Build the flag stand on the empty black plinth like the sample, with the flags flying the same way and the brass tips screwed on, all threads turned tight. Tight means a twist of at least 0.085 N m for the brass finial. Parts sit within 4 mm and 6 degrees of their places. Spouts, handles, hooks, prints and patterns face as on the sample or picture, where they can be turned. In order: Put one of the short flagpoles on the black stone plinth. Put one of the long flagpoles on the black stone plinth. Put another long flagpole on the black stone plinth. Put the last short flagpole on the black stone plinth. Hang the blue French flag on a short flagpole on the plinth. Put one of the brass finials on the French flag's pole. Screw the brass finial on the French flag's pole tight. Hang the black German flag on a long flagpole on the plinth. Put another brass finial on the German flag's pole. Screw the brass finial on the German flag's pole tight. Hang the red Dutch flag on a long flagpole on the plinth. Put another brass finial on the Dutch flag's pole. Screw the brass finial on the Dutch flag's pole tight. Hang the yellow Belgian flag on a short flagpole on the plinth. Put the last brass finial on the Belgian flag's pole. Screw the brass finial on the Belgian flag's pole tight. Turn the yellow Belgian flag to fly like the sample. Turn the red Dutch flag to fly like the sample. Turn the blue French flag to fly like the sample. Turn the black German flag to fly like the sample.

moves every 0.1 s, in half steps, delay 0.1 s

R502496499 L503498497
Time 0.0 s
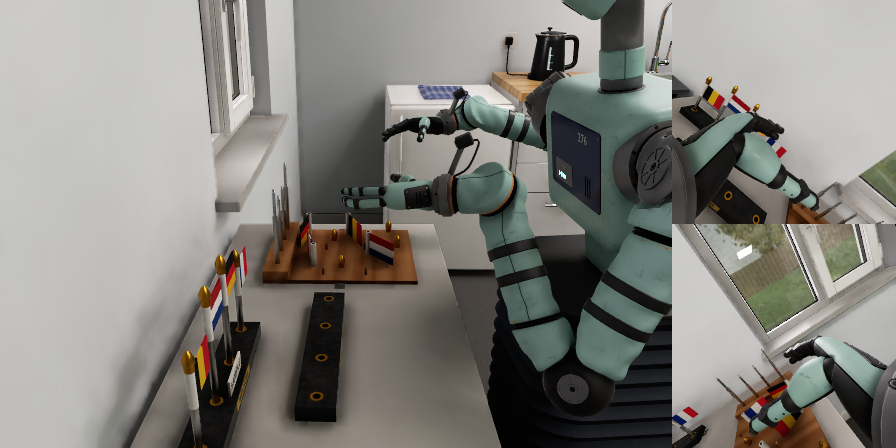C522 R538585594440527424423505563080t513490603i518589604m503590605e652592596 L513576477446513583583490555080t513510603i518411604m503411605e581625412

R503490497e504486505 L503490497e500494500
R504474499e509462511 L504472499e502476499
R504458499501500502500e510442515 L504456499501500502500e506456495
R506450498e510432518 L506448498e508448494
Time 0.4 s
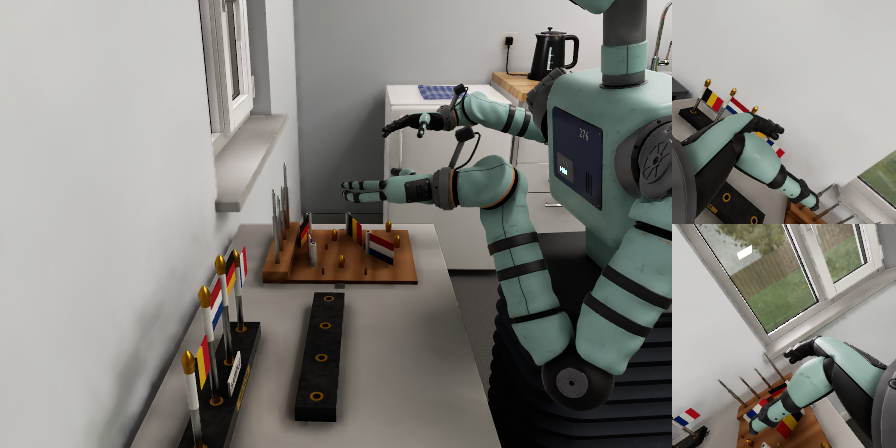C522 R538581595440526424423505563080t513490603i518589604m503590605e653588597 L514572477446512583583490555080t513510603i518411604m503411605e581623413

R503448497e507434518 L503448497e506448498
R500452497e504438517 L500456497e505450496
R499462498e503448513 L499466498e511454491
R499480498e501464507 L497482497e514464488
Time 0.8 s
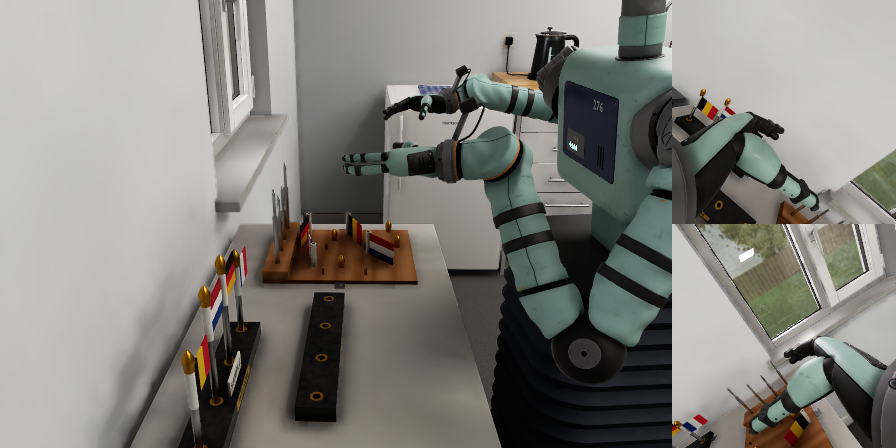C522 R539571594440526424423505563080t513490603i518589604m503590605e654573601 L514561477446512583583490555080t513510603i518411604m503411605e582611412

R500494497 L499496496e509484492
Le502498499
L502498499
L500496500500500500500
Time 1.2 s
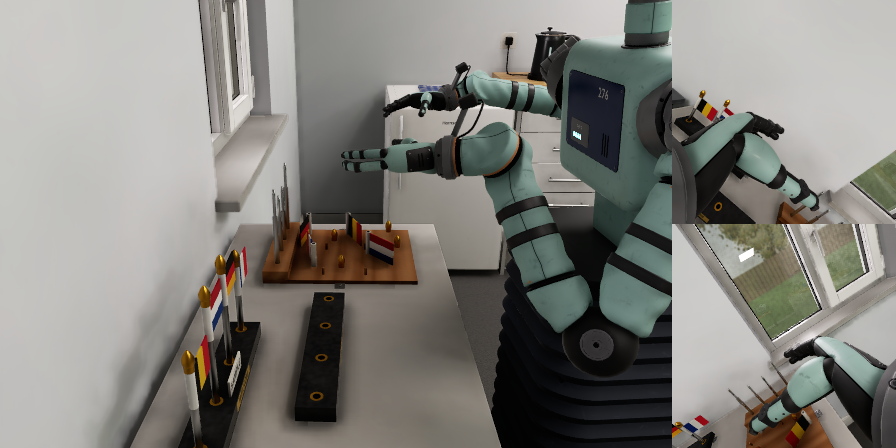C522 R538570594440527424423505563080t513490603i518589604m503590605e655569602 L514561476446512583583490555080t513510603i518411604m503411605e585607410

L502496499
B500501504
B499504516
B498508532
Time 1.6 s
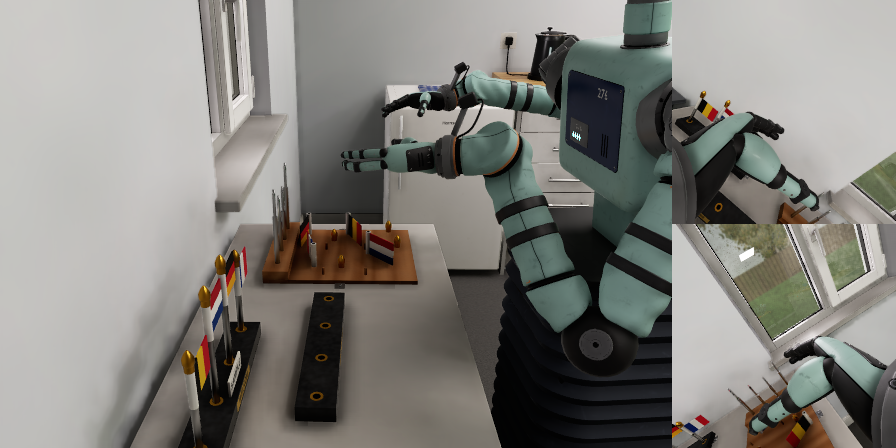C522 R537570593441526424422505562080t513490603i518589604m503590605e654569602 L514561475445513583582490556080t513510603i518411604m503411605e585607410

B497511547
R502494493 B496514559
B496516565
B496516565
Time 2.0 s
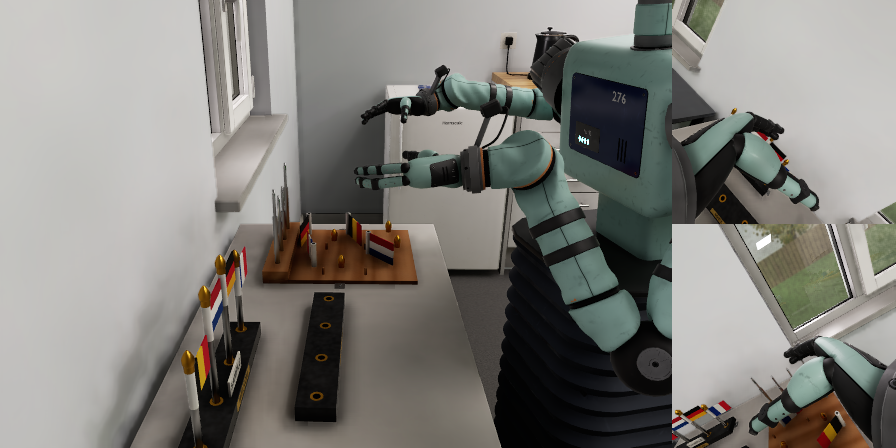C522 R523570573453527416413505549080t513490603i518589604m503590605e640568600 L518561453433512573573490568080t513510603i518411604m503411605e597607400

B496514561
B496512552
B497509539
B498506523
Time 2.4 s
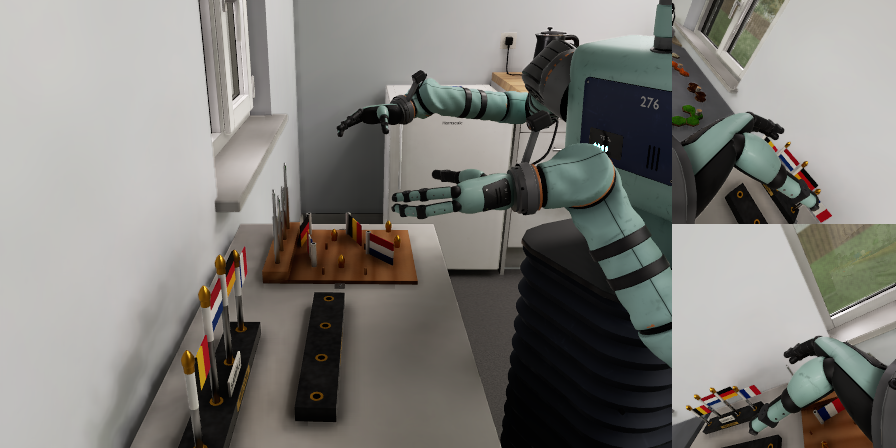C522 R512570548469527409406505534080t513490603i518589604m503590605e620569595 L528561428421512560560490580080t513510603i518411604m503411605e615607390

hold
hold
hold
hold
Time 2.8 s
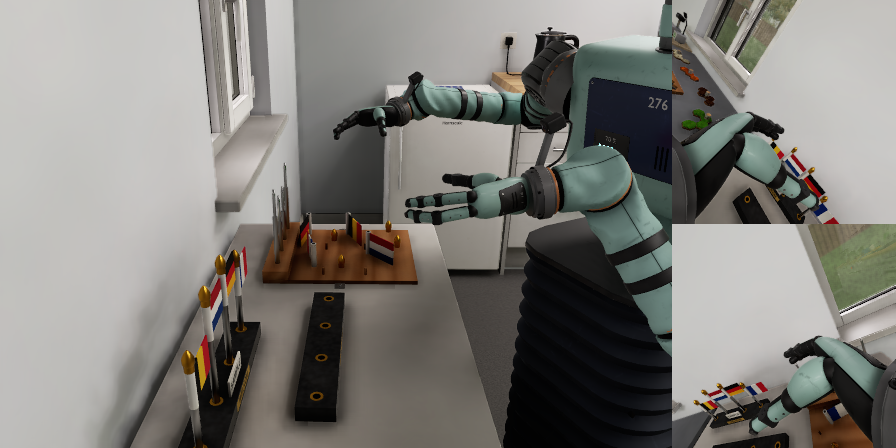C522 R511570544471527408405505531080t513490603i518589604m503590605e617569593 L530561425420512558557490581080t513510603i518411604m503411605e620607389

hold
hold
hold
hold
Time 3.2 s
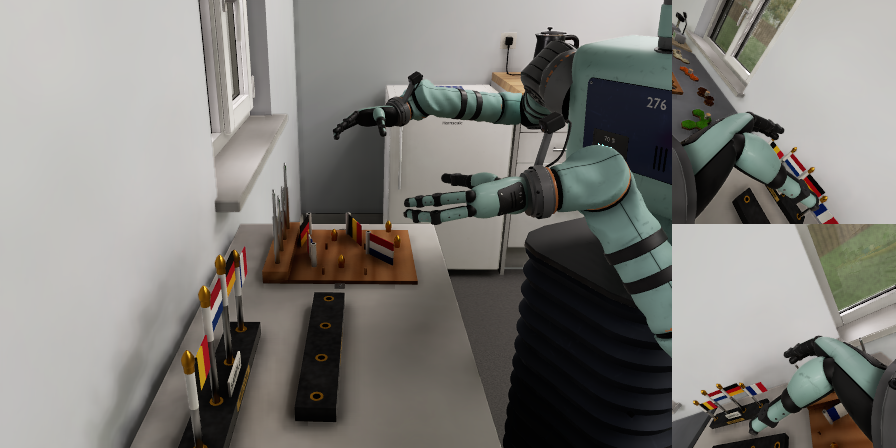C522 R511570544471527408405505531080t513490603i518589604m503590605e617569593 L530561425420512558558490581080t513510603i518411604m503411605e620607389

Ri501500500m501500500
Ri502500500
Rm502500500
hold
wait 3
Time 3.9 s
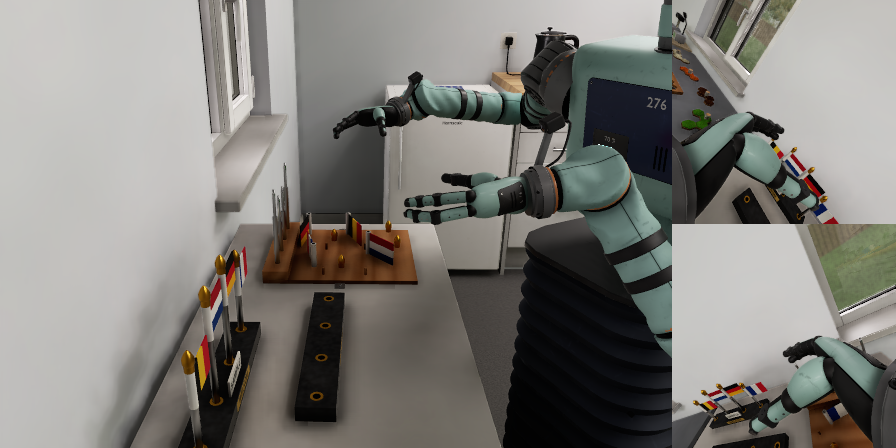C522 R511570544471527408405505531080t513490603i520589604m505590605e617569593 L530561425420512558558490581080t513510603i518411604m503411605e620607389

R490502501505508503500t500504501i500493501m500496500 L504504489493502504500t500496501i500504501m500504500
R475508505509518505500t500509501i500487501m500490500e486484509 L506512476485504507500t500490501i500510501m500510500
R457508505513526503500t500512501i500486501m500488500e472514500 L504522458484506503500t500489501i500513501m500512500
R441508508513536497500t500513500i500489500m500488500e453560482 L499530443489508496500t500488500i500512500m500512500
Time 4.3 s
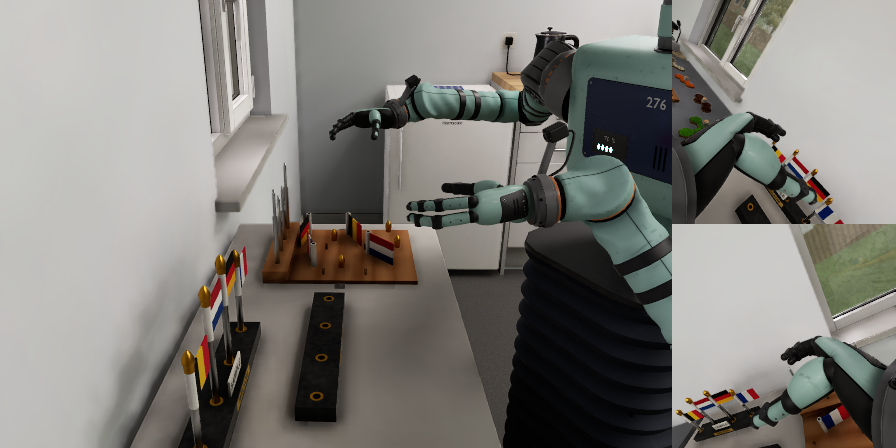C522 R506572545463530412408501540072t513496605i520579606m505583605e615567594 L530563422421514559559498580072t513503605i518419606m503417605e623606384

R431516511513544494500t500511500i500489500m500488500e435592460 L498542439492508494500t500489500i500511500m500512500
R426528515514548491500t500511500i500490500m500488500e424602444 L501552445491508492500t500489500i500511500m500512500
R435544513514552488500t500511500i500496500m500488500e427598431 L510560455492510491500t500488500i500511500m500512500
R448558510514554488500t500504500i500495500m500495500 L519566463492510491500t500489500i500512500m500512500
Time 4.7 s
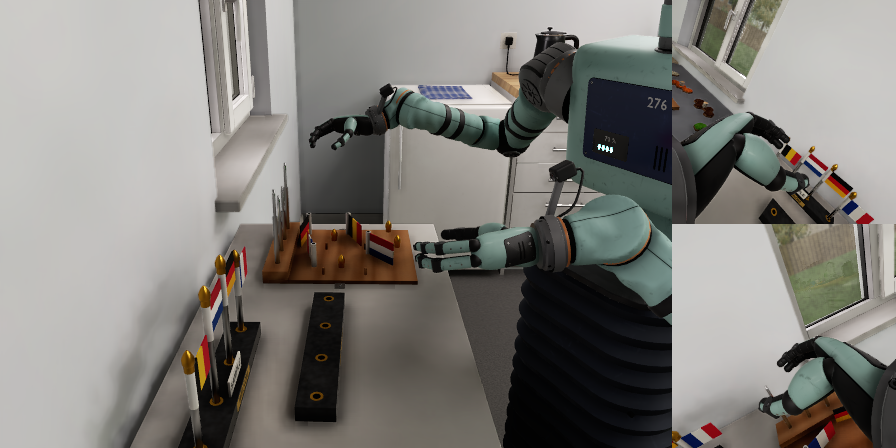C522 R490578549439541432426501567044t513510605i520566606m505568605e602583587 L530574410426523563565500576044t513490605i518433606m503432605e633601370

R461568504513552487500t500503500m500496500 L525568471492508491500t500490500i500513500m500512500
R470574502510552484500t500500499i500499500m500499500 L529568478492508491500t500490500i500506500m500505500
R476582499509550482500t501511498i500495499m500494498e456564404 L531568484491510492500t500494500i500505500m500506500e545480476
R479592497509550482500t500503500i500499500m500499500e463552406 L531570487491510492500t500495500
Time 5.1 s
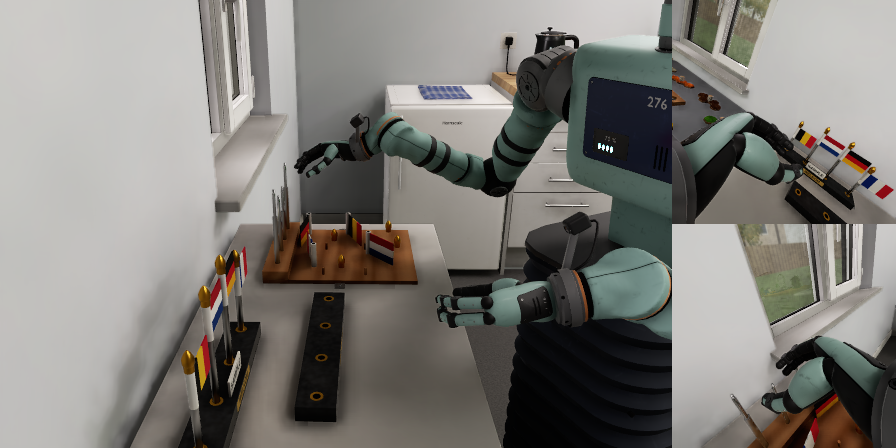C522 R481594551423552463457500590035t513515604i520563606m505563605e590602568 L535590404432532566570500572020t513478605i518445606m504444605e645597363

R485588497506550482500t500507499i500495499m500496499e465542402 L532568489492510491500t500498499i500504499m500501499
R491580495502550480500t499497501i500501500m500502501e463532400 L534566490492510491500t501491498i500507498m500504499
R493580495500548482500 L529554494493508495500t500498500i500500499m500501500
R493580495500546482500 L520538496495506497500i500498500
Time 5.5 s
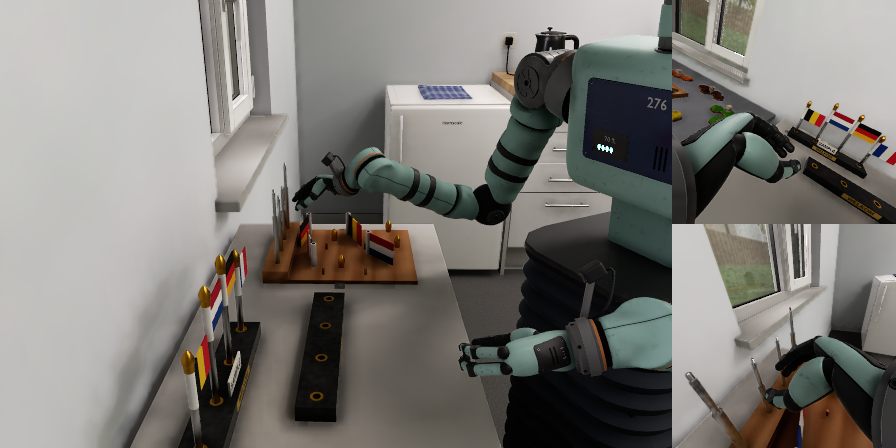C522 R477613551423563494493501600028t513519604i520560605m505560605e582611547 L542606402439540568575500566009t513472604i518451605m504448605e654593359

R495566494500538484500t500499500 L513520500
R496546495501526489500
R499524498500514494500 Lt500501500
R503506500500506497500
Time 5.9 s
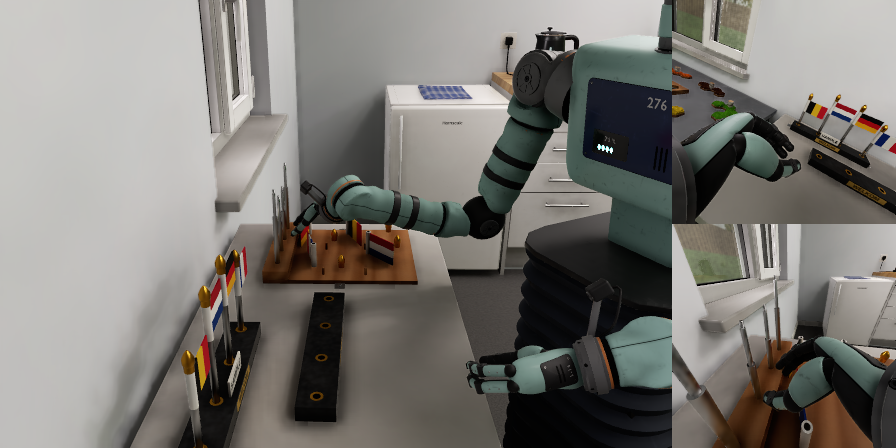C522 R476627551430570512517500599031t513517604i520561605m505562605e575612532 L544610401441542569576500565012t513473605i518448605m504448605e657592360

hold
hold
R500498500
hold
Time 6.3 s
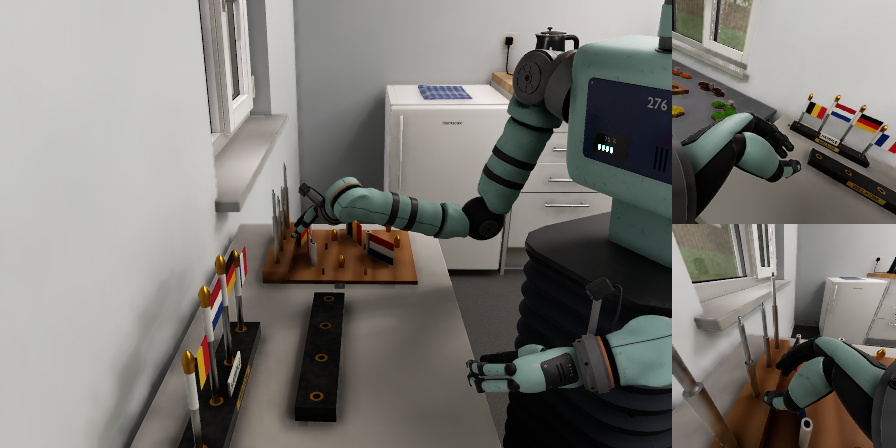C522 R476627551430571513519500598031t513517604i520561605m505562605e574612531 L545610402441542569576500565012t513474605i518448605m504448605e657592359

hold
L503494500
hold
hold
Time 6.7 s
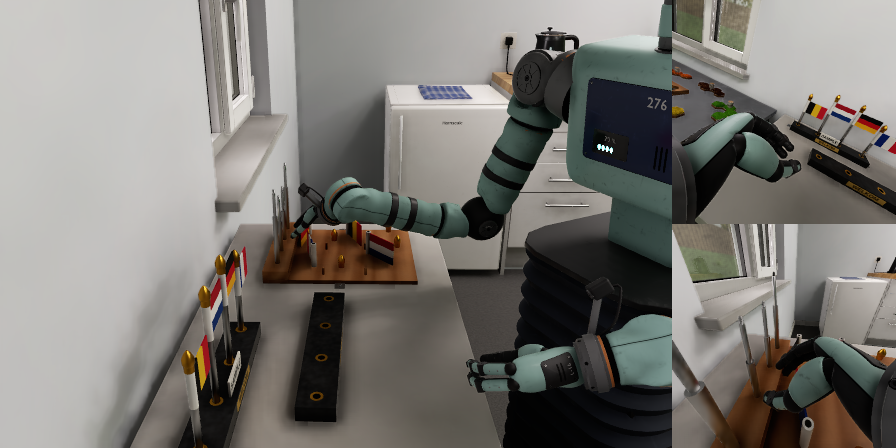C522 R476627551430571513518500598031t513517604i520561605m505562605e574612531 L545609402441542569576500565013t513474605i518448605m504448605e657592359

L501498502
hold
R498500501
R488510505e488496510
R478516508e480492514
R474516509
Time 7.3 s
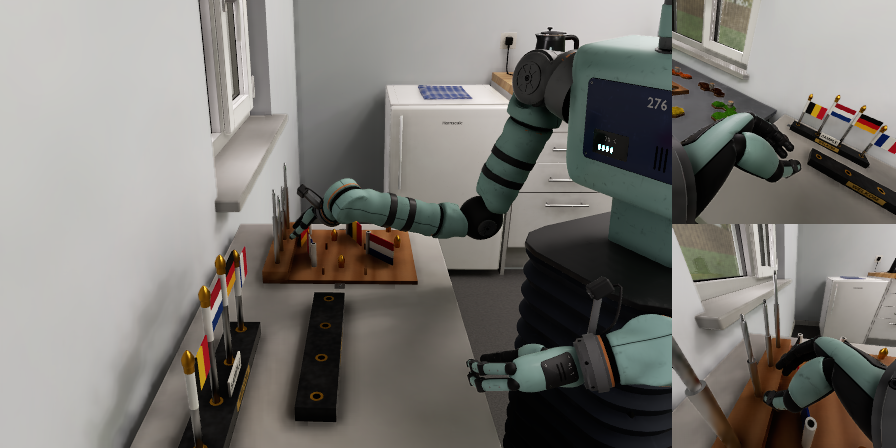C522 R475628551430571513519500598031t513517604i520561605m505562605e573612532 L545610402441542569576500565013t513474605i518448605m504448605e657592359

R472512508t500504500i500496500m500495500
R474508506t500505500
R480504504i500495500m500495500
R491500502t500504500i500495500m500495500
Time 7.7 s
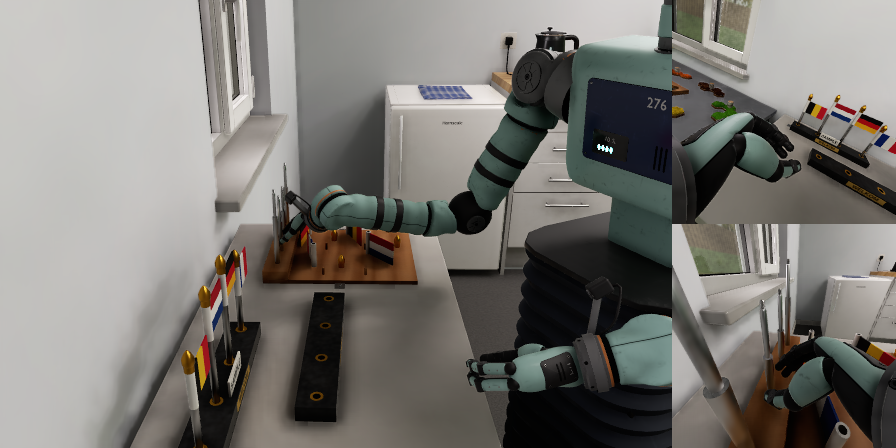C522 R468632553431571513519500598026t513520604i520558605m505558605e568610533 L544610402441542569576500565013t513474605i518448605m504448605e657592359

Rt500504500i500495500m500495500
Rt500504500i500495500m500495500
Rt500504500i500495500m500494500
Rt500504500i500495500m500495500
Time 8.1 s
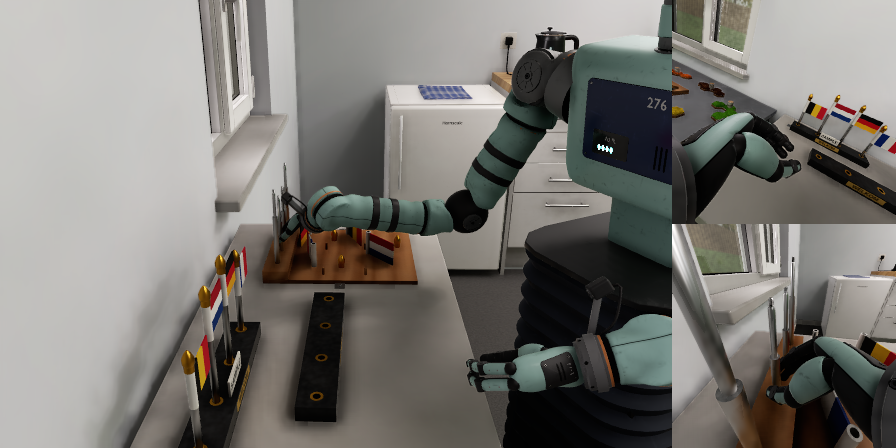C522 R467632553430571513519500598015t513525604i520553605m505552605e566609533 L545610402441542569576500565013t513474605i518448605m504448605e657592359

Rt500504500i500495500m500494500
Rt500504500i500495500m500494500
Rt500499500i500494500m500499500
Rt500504498i500498499m500498498
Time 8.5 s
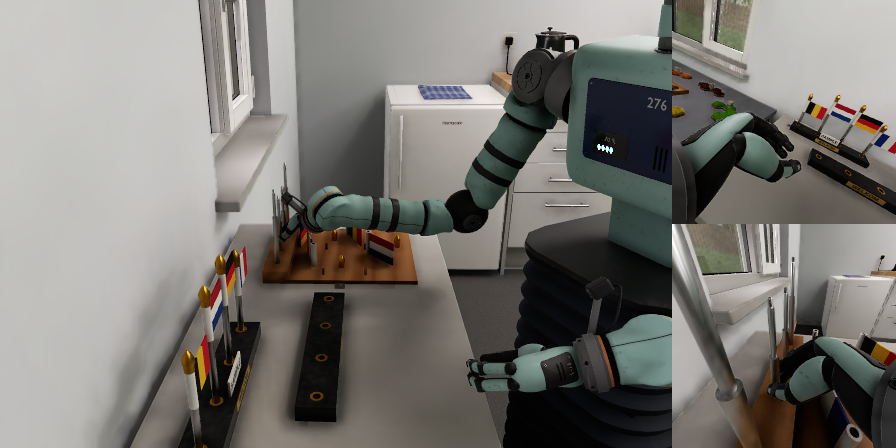C522 R467632553430571513518500598007t513527605i520547606m506547606e566609533 L545610402441542569576500565013t513474605i518448605m504448605e657592359

Rt501509497i499498498m499497497
Rt501512497i499498498m499496498
Rt501509498i499498499m500497499
Ri499497499
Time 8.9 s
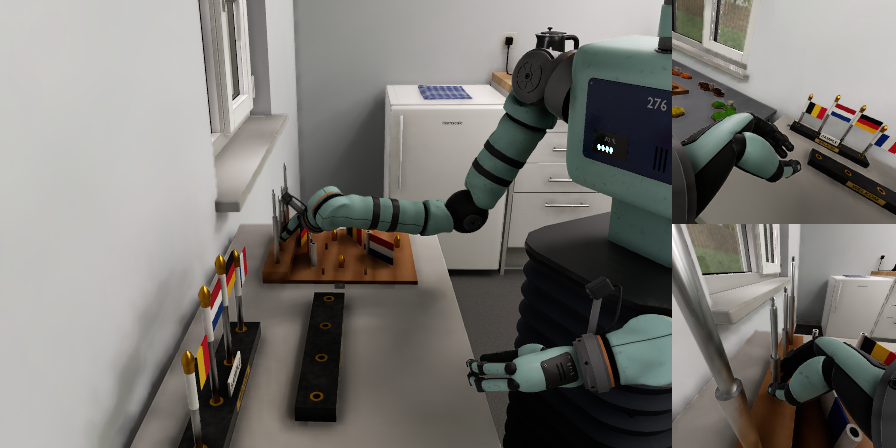C522 R467632553431571513518500598005t513529604i520547605m505546605e566609533 L544610402441542569576500565013t513474605i518448605m504448605e657592359

Rt500507498i499496498m500496498
R503494500
Rt500508498
hold
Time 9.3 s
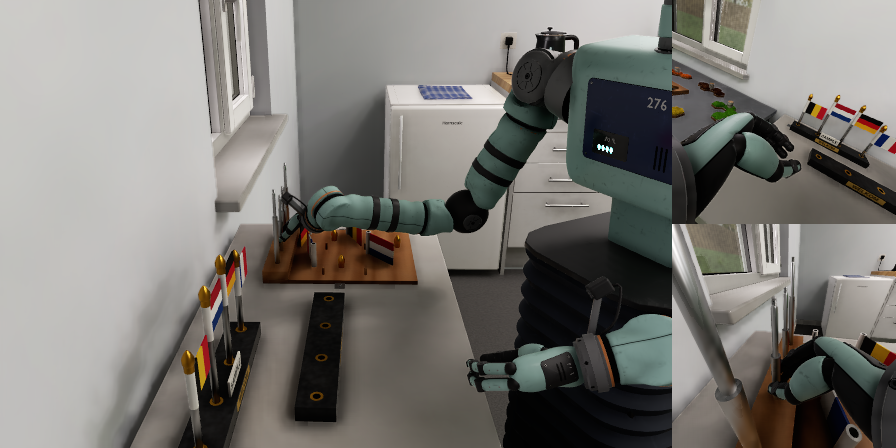C522 R467632553430571513518500598005t513529604i520547605m505547605e567609533 L545610402441542569576500565013t513474605i518448605m504448605e657592359

hold
R501480502t501509497
R501460502
R503446497
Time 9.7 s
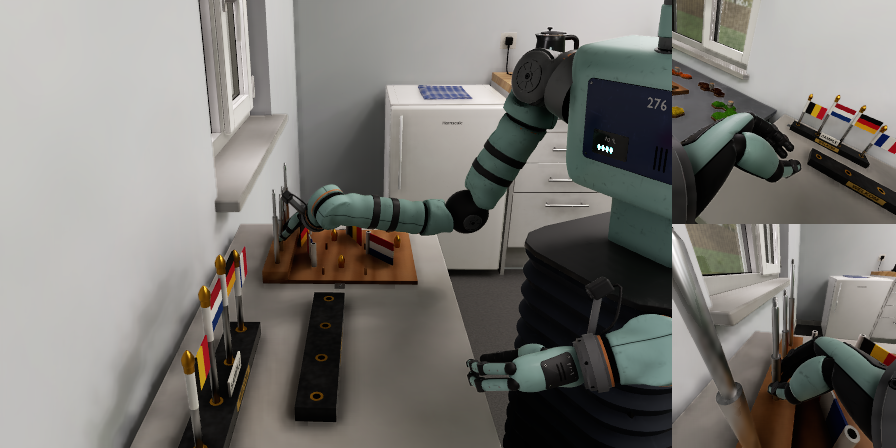C522 R467631553431571513518500598005t513529604i520547605m505547605e566609533 L544610402441542569576500565013t513474605i518448605m504448605e657592359

R509442492500496500500i499495499m500495498e497500497
R527454473500486500500t500509497e524510504
R546470449500476500500e549518503
R549480430498470501500t500510497e554518499
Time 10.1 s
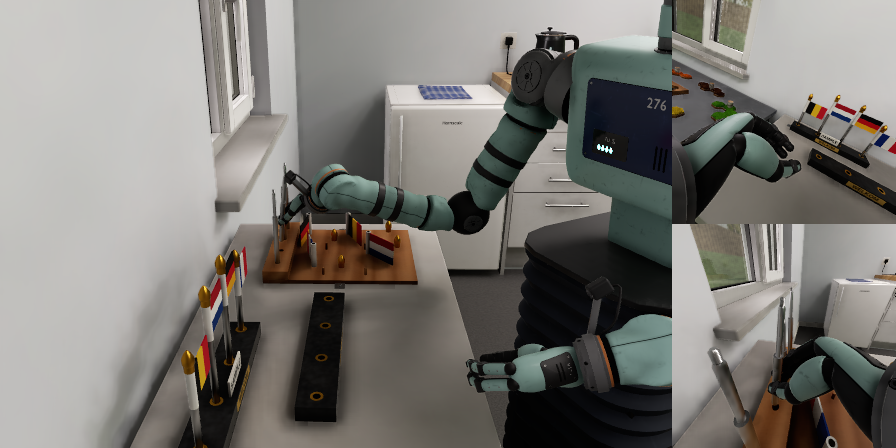C522 R470620550430571510513500599005t513529604i520547605m506547605e568610532 L544610402441542569576500565013t513474605i518448605m504448605e657592359

R544484419498466501500i499495498e549516496
R536488412500466500500e537512500
R526490410500466500500e522504520
R522494408500464500500e512500521
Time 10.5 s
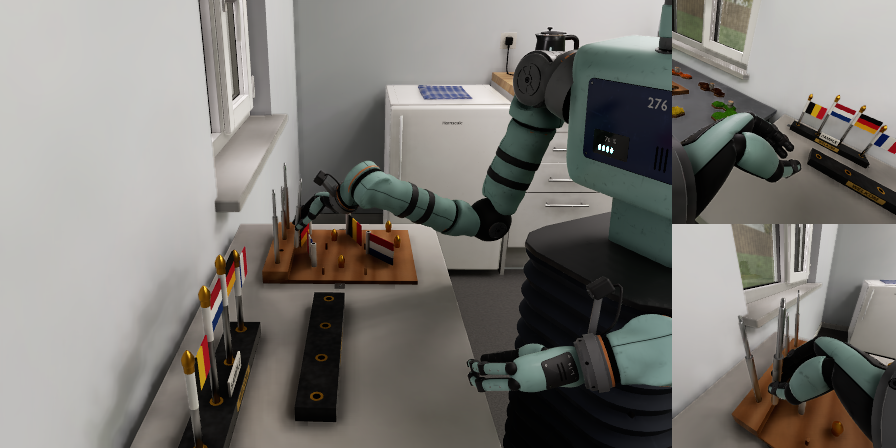C522 R479616532430571492489500599005t513529604i520547605m506547605e579614532 L545610402441542569576500565013t513474605i518448605m504448605e657592359

R521496407500464500500e511500509
R518496404499464498500e504500499
R516496401499464498500e498500494
R512498399498464501500e491500495
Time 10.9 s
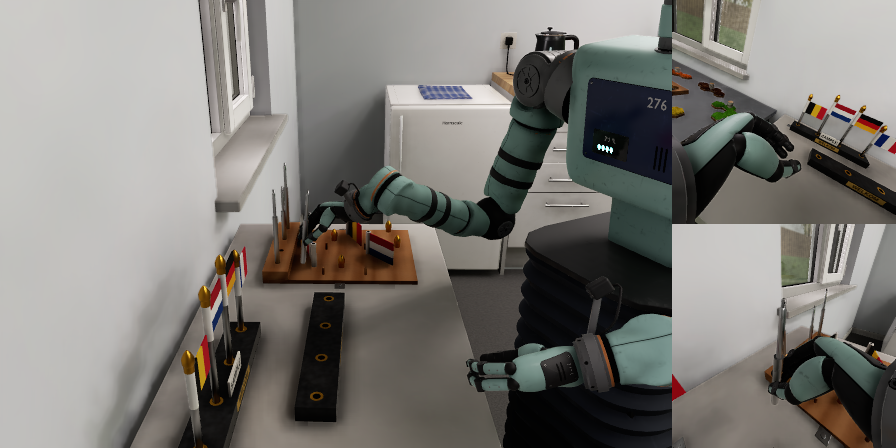C522 R484616511434571475464500593005t513529604i520547605m506547605e581614534 L545610402441542569576500565013t513474605i518448605m504448605e657592359

R509500399498462501500e485498494
R507502400499462498500e481496493
R509502401499464498500e482496484
R507502403498464501500e480496480
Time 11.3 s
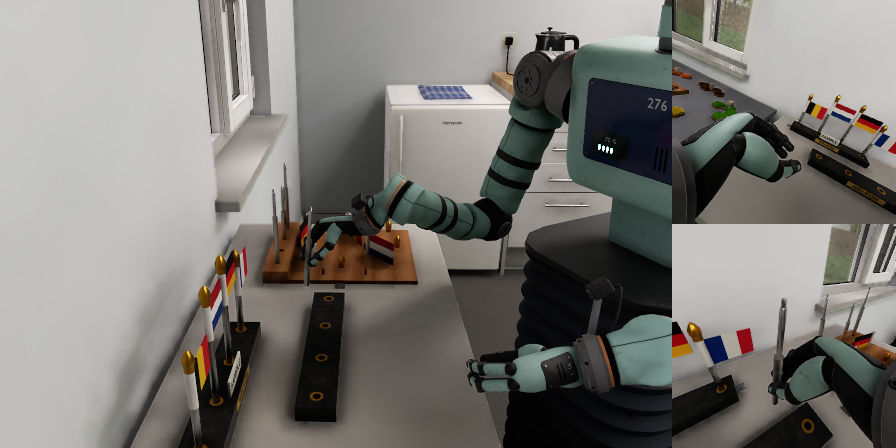C522 R486616488444571458440500580005t513529604i520547605m506547605e578613532 L545610402441542569576500565013t513474605i518448605m504448605e657592359

R506504401498464501500e473494483
R506506401499464498500e464490486
R506508404499464498500e462488485
R504508405498464501500e460486484
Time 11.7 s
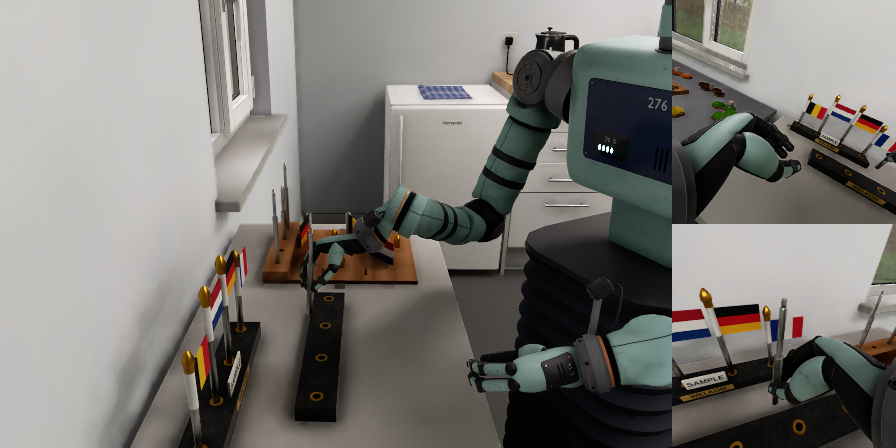C522 R488617466457571444421500561005t513529604i520547605m506547605e573612528 L545610402441542569576500565013t513474605i518448605m504448605e657592359

R505508407498466501500e458484481
R507510405499466498500
R505512407499464498500
R507514415498466501500
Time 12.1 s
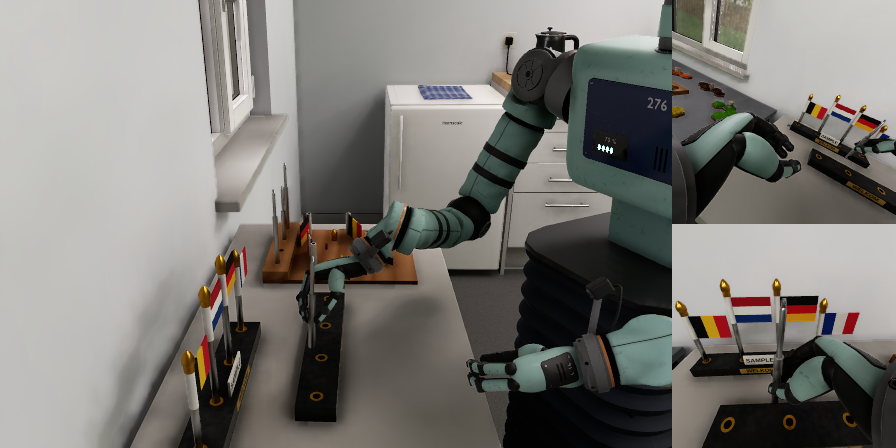C522 R489620444473571435408500539005t513529604i520547605m506547605e564609523 L545610402441542569576500565013t513474605i518448605m504448605e657592359

R507514431498472501500e463478481
R505514454500482500500
R504514476499492498500
R504508489499496498500
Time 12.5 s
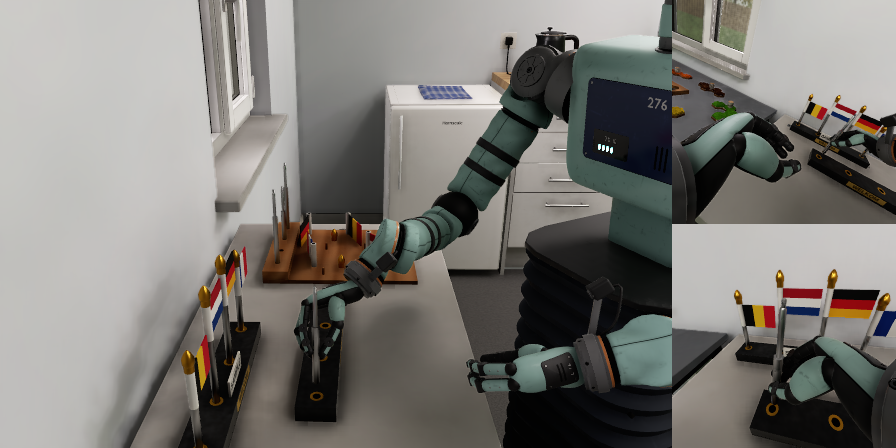C522 R491623429486571431402500520005t513529604i520547605m506547605e557605518 L545610401441542569576500565013t513474605i518448605m504448605e657592359

Rt502510497
hold
hold
hold
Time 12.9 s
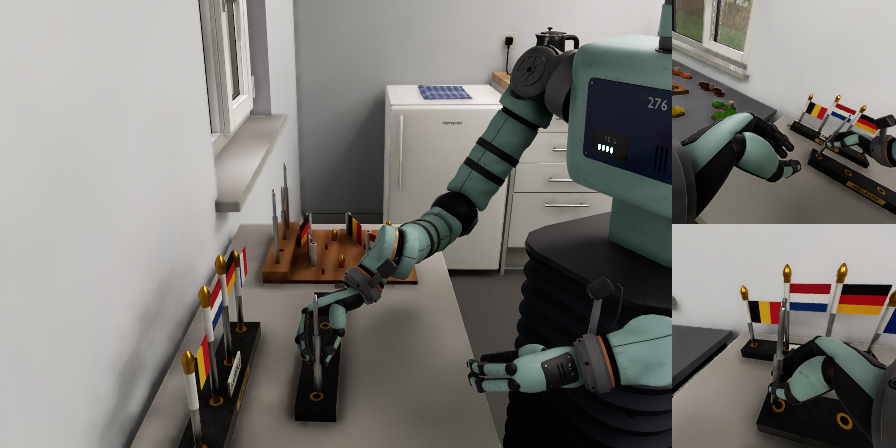C522 R492625427488571430402500518005t513529604i520547605m506547605e557605518 L545610401441542569576500565013t513474605i518448605m504448605e657592359

hold
R501496504
hold
R500498503
hold
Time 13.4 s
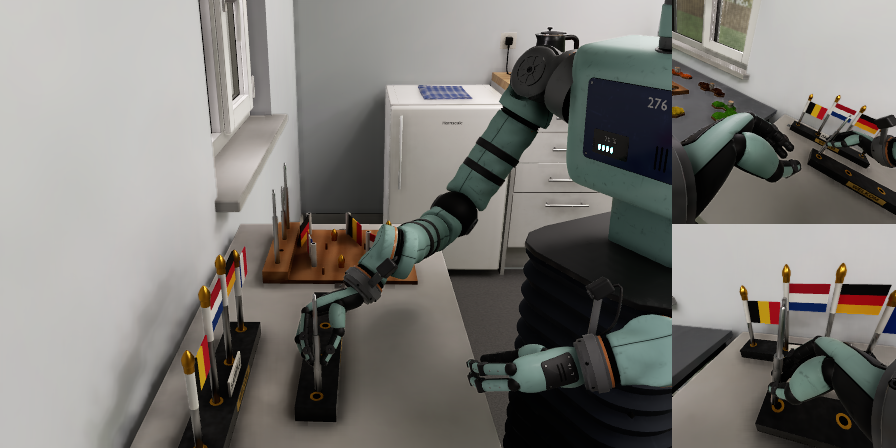C522 R491625427488571430402500518005t513529604i520547605m506547605e557605518 L545610401441542569576500565013t513474605i518448605m504448605e657592359

hold
hold
R501500502504500502500
R500502500510500502500
R500504500514500501500
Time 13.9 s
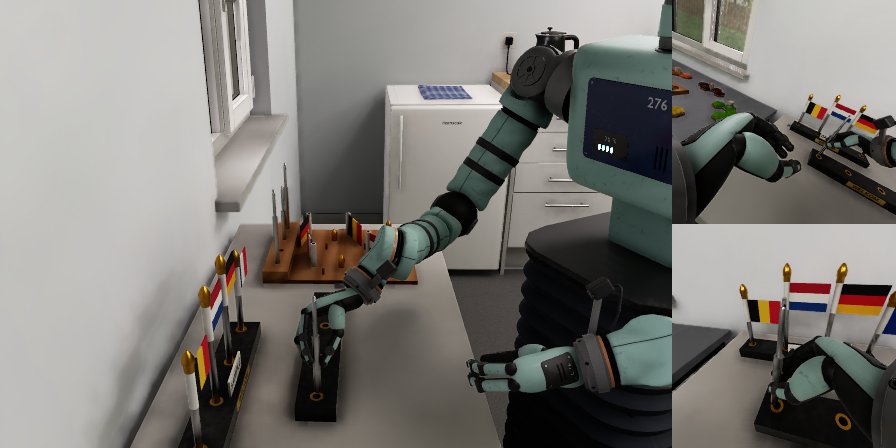C522 R491625427487571431402500518005t513529604i520547605m506546605e557605518 L545610401441542569576500565013t513474605i518448605m504448605e657592359

R502506499514500501500
R502506499510500502500
R501508502
R501508502
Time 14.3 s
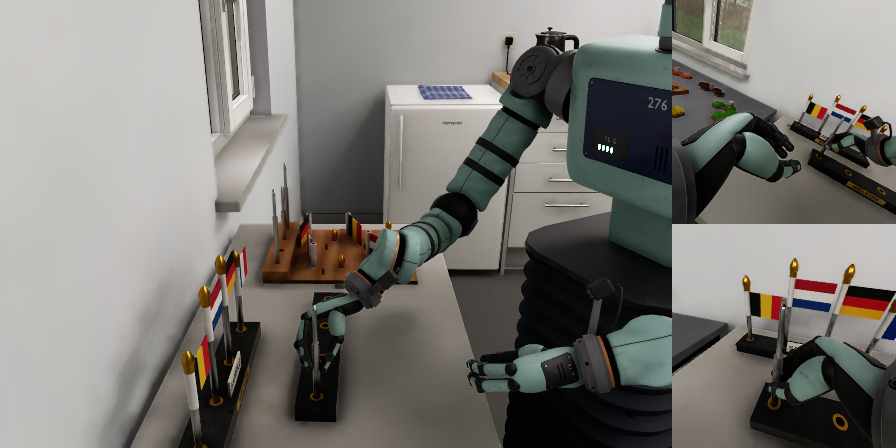C522 R491627427486577438402497518005t513529604i520547605m506546605e556604515 L545610401441542569576500565013t513474605i518448605m504448605e657592359

R501508502
R501508502
R501508502
R501508502
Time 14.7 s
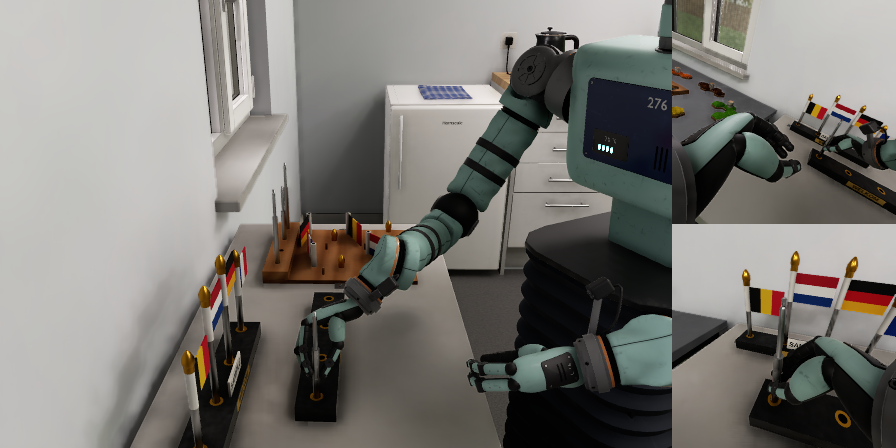C522 R491630427486578439402497518005t513529604i520547605m506546605e557604515 L545610401441542569576500565013t513474605i518448605m504448605e657592359

R501508502
R500508503
R500506503
hold
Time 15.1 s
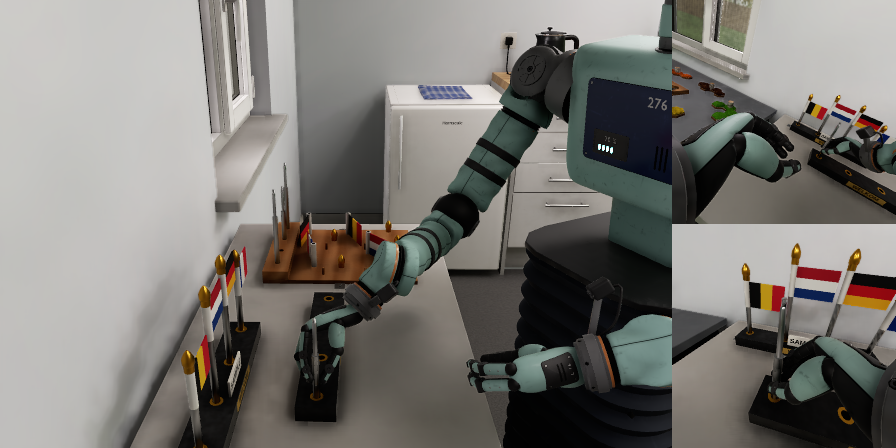C522 R491633427486578438402497518005t513529604i520547605m506546605e557604515 L545610401441542569576500565013t513474605i518448605m504448605e657592359

hold
Rt500509497m499496498 L501492517497504497500
Rt500504499i500498499m500498499 L501486536493508495500
Rt500499500i500501500m500501500 L501486554491514492500
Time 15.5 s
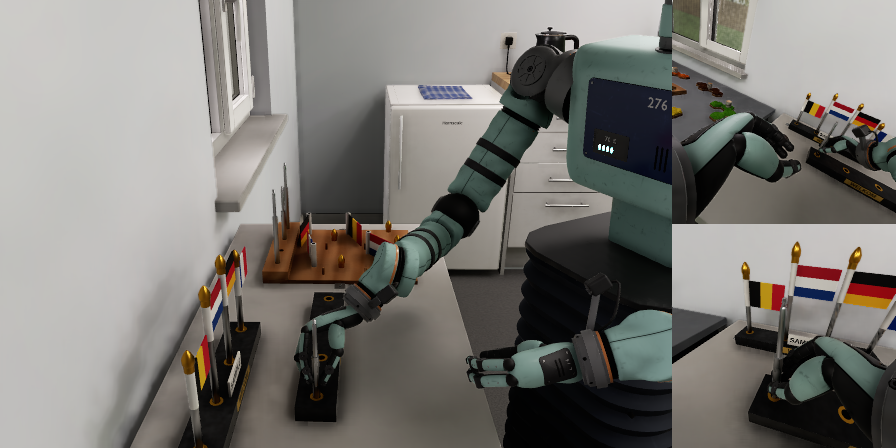C522 R491633427486578439402497518005t513529604i520547605m505547605e557605515 L545609404443544570577500563013t513474605i518448605m504448605e656592359

R502496506i500501500 L503488568488518492500
R505490519t500498500i500502500m500502500 L502494574488518492500
R507482533t500498500i500502500m500502500e500504531 L504500573488518492500e448502500
R506476547t500496500i500505500m500505500e500504544 L502502558489516493500
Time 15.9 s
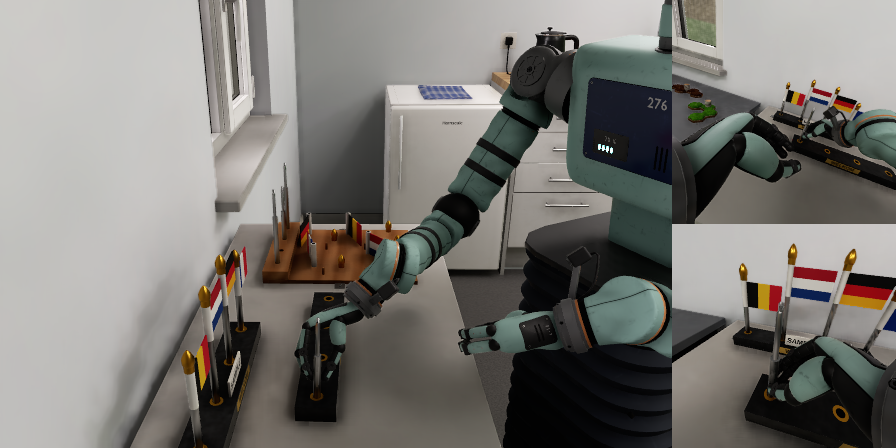C522 R491632429486578438402497518009t513527604i520549605m506548605e558605516 L545608418455553572585500553013t513474605i518448605m504448605e647592358

R501470557499502498500t500498500i500503500e502502546 L501504538493510495500
R483454561496504495500t500493500i500508500m500508500e493494545 L502504522
R469440565493506495500t500492500i500509500m500510500e483488543
R472436578495508497500t500494500i500508500e490488553 L501498502500502500500
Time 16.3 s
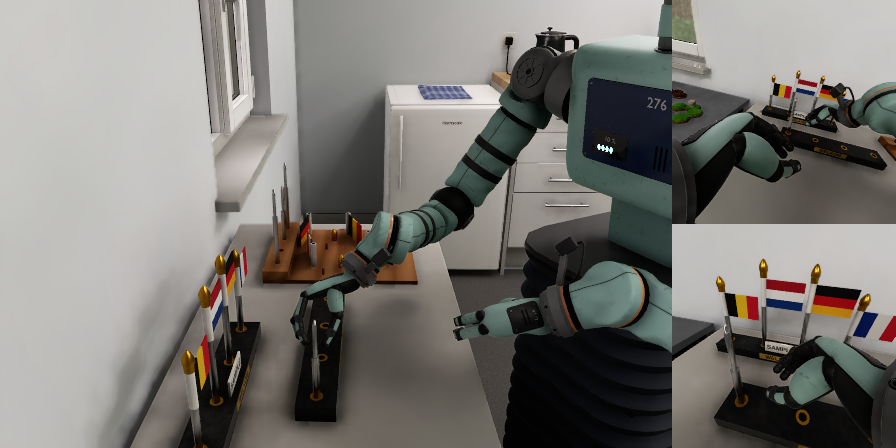C522 R489624442486577437402499520021t513522605i520555605m506555605e557605526 L545610426461557572588500548013t513474605i518448605m504448605e641593359

R482438594496510501500e501490564
R494444604494510502500
R506454610496508501500
R513462612496508501500
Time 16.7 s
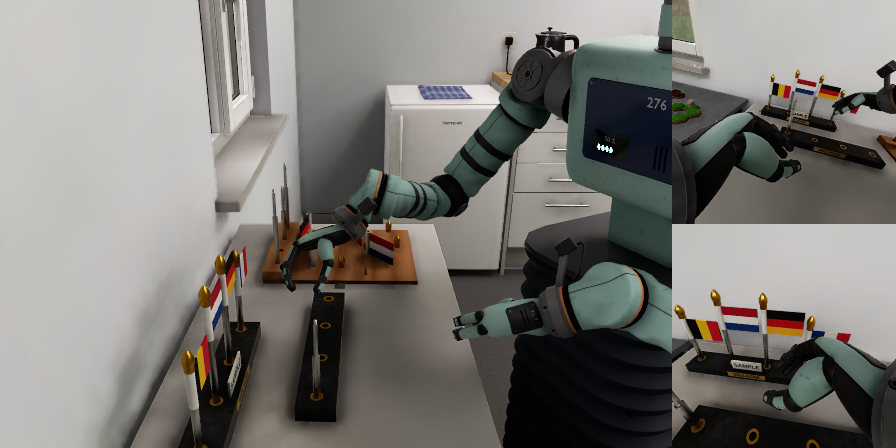C522 R485613460483574435403500526031t513518605i520561605m506562605e558603540 L545610426461557572588500547013t513474605i518448605m504448605e641592359

R514470613494510502500e538484588
R515476615494510502500
R515482615496508501500
R514488616496508501500
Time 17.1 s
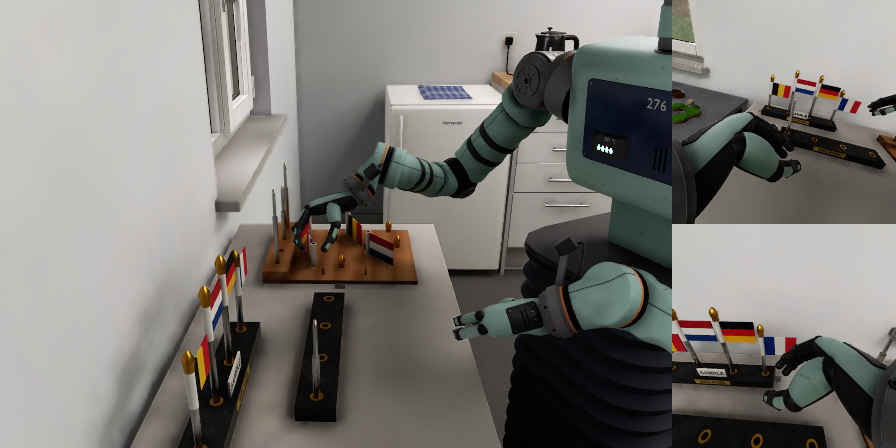C522 R488605488477571434406500533031t513517605i520562605m506562605e566600560 L545610426461557572588500547013t513474605i518448605m504448605e640592359

R512496617494510502500
R508504616495510504500
R501510614497510503500
R488522610496510501500
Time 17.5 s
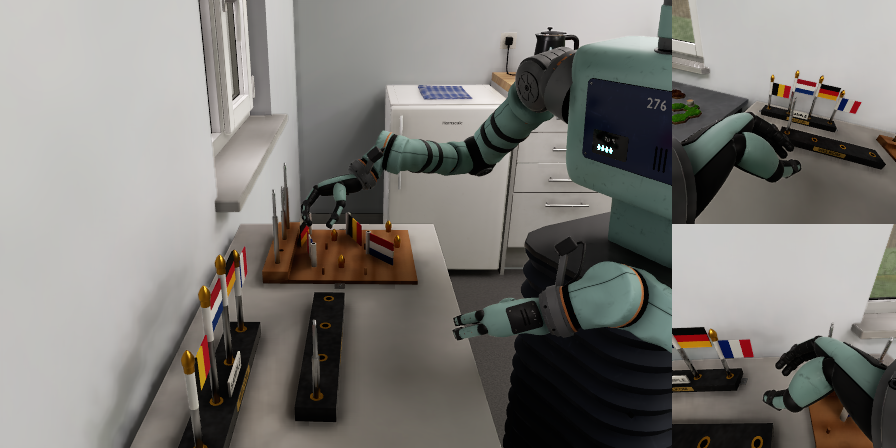C522 R490605514471568433408500539031t513517605i520562605m506562605e581592577 L545609426461557572588500547013t513474605i518448605m504448605e640592359

R475536604496510501500e530468532 L502498499
R462550595495510504500e510478518
R452558582495510504500e490492503
R443560563497510503500
